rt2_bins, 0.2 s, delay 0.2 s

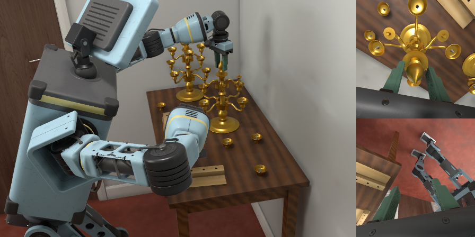R 333 -147 253, -25 20 -95, -72 -70 4, 60. L 630 465 307, 0 0 -100, -41 91 0, 40. Base. Camera 249 -1234 1055, 9 86 -50, 99 -14 -8

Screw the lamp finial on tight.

0 128 128 128 128 128 128 116 128 128 128 128 128 209 163 128 128 128
